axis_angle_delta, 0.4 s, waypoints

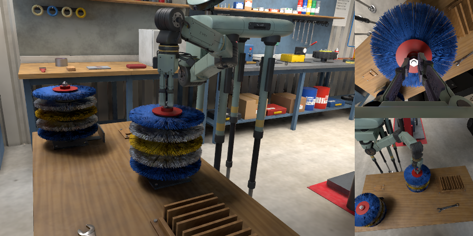R 511 508 280, 0 0 -100, 47 88 0, 18. Base. Camera 773 1347 502, -32 -90 -31, -95 32 4

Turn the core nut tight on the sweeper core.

position: 0.0 0.0 0.0; rotation: 0.00 0.00 -1.00 51.5; gripper: 1.5
base: 0.0 0.0 0.0
